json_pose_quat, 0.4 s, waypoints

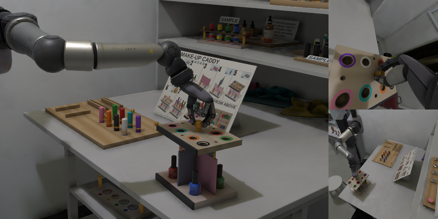R 164 -707 957, -7 2 -100, 26 -97 -4, 14, tips 12 26 105, 19 51 105, 6 55 105, -9 36 47. Base. Camera -838 -1145 1327, 84 46 -30, 48 -88 2
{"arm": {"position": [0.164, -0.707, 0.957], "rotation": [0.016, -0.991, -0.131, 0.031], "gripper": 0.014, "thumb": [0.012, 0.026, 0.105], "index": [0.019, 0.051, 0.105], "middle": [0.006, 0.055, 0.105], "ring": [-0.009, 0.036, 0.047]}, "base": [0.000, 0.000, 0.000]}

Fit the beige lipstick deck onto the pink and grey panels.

{"arm": {"position": [0.164, -0.706, 0.956], "rotation": [0.014, -0.992, -0.121, 0.036], "gripper": 0.000, "thumb": [0.014, 0.041, 0.100], "index": [0.019, 0.045, 0.103], "middle": [0.005, 0.045, 0.101], "ring": [-0.009, 0.037, 0.047]}}
